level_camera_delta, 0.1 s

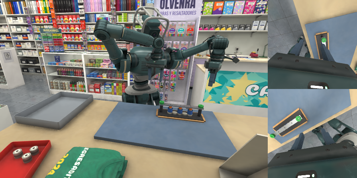R 131 237 812, 0 100 -1, -87 0 49, 60. L 440 236 745, 0 100 0, -61 0 -79, 60. Base. Camera 454, 0 35 94, 100 -1 0

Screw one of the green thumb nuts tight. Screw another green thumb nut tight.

R500498502500500500500 L502499501500500500500 B500500500
